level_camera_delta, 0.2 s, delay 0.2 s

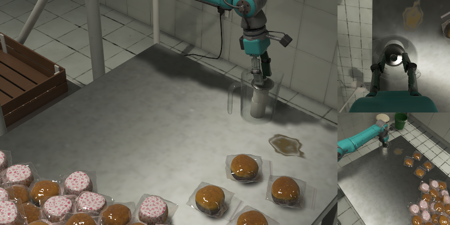R 273 945 1339, 23 96 -15, -53 0 -85, 43. Camera 1093, 0 63 78, 100 0 0

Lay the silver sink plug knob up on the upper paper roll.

R491438505500500500537
